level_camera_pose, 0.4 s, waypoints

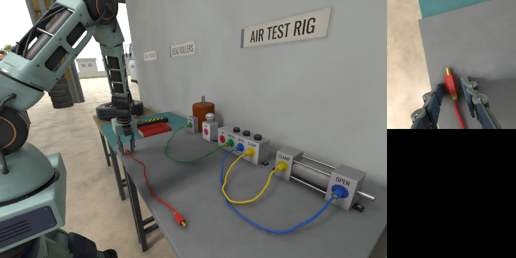R -352 385 802, -19 94 29, 82 -1 57, 36. Base. Camera 409, -2 34 94, 100 5 0
R412596450481594529582499557036 B500500500

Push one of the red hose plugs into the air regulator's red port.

R412596451481594529582499557000
